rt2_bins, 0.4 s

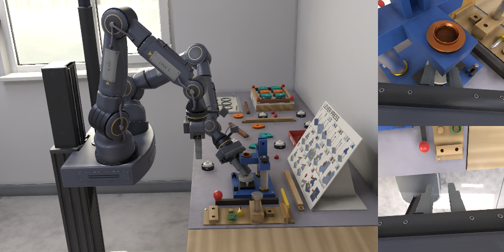R 370 -285 226, 0 0 -100, 0 -100 0, 24. L 540 -117 68, 55 -56 -62, -71 -70 0, 17. Base. Camera 406 -1514 772, -5 94 -34, 100 3 -5

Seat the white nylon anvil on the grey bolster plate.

0 127 128 128 128 128 128 198 127 129 116 134 134 128 255 128 128 128
